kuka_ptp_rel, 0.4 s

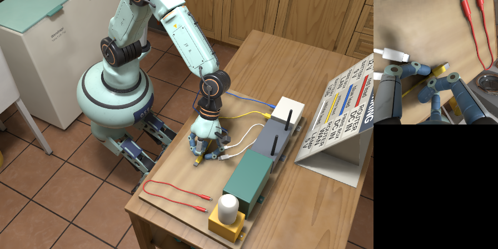R joints 17 14 104 -29 45 148, 443 -240 885, 4 -43 -90, -82 -53 21, 25, tips 0 -20 133, -18 -10 95, -18 10 133. Torso joints 132. Base. Camera 767 -814 1825, -35 55 -76, 86 51 -3

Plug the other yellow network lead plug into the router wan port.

PTP_REL {A1 0.03, A2 0.03, A3 -0.04, A4 0.04, A5 -0.01, A6 -0.06}
GRIP(12.5)
SET_thumb({thumb_x 0.0, thumb_y 8.5, thumb_z 4.0})
SET_middle({middle_x 5.9, middle_y -3.1, middle_z 1.4})
